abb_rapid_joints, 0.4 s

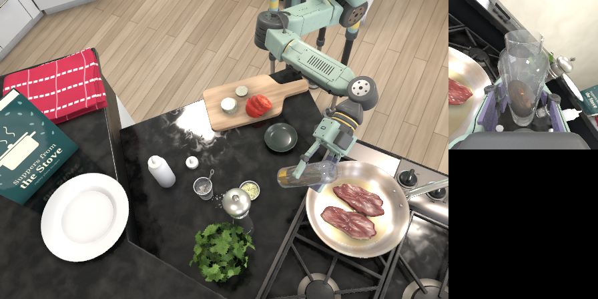R joints 75 109 -79 96 -139 82 -145, 821 -382 1115, 56 -76 -32, -46 -61 64, 53. Torso joints 584. Camera 1109 -579 1980, -45 2 -90, 27 96 -11
MoveAbsJ [74.6,109.4,-78.5,96.3,-138.8,82.4,-144.8], vmax, fine, tool0;
g_MoveTo 52.9;
Set_torso [583.5];

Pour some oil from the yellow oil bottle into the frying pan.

MoveAbsJ [70.6,112.4,-86.8,97.0,-144.2,85.6,-150.7], vmax, fine, tool0;
g_MoveTo 50.7;
